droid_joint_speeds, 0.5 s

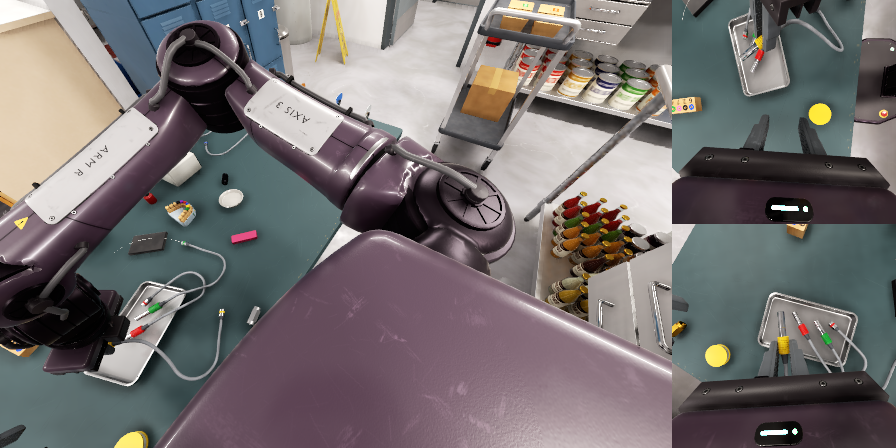R joints 102 8 -108 97 -59 -7 140, 482 90 121, 29 23 -93, 62 -78 0, 15. L joints 98 74 -99 121 -66 8 47, 436 225 147, 16 -35 -93, -99 -1 -17, 42. Torso joints 612. Base. Camera 92 -59 611, 29 -49 -83, -86 -51 0

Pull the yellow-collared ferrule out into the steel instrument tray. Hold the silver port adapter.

[-0.22, -0.22, -0.18, -0.41, 0.22, -0.03, -0.19, 1.00, 0.00, 0.00, 0.00, 0.00, 0.00, 0.00, 0.01, 0.62, -0.001, 0.000, 0.000, 0.000]
